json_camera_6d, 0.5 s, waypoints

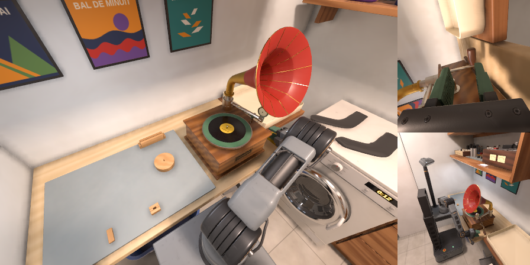R 397 -2 878, -39 -43 81, 15 84 52, 36. Base. Camera 714, 0 -69 -72
{"arm": {"position": [0.397, -0.002, 0.878], "rotation": [0.907, -0.326, 0.266, 0.152, 0.843, 0.516], "gripper": 0.036}, "base": [0.000, 0.000, 0.000]}

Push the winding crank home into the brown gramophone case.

{"done": true}
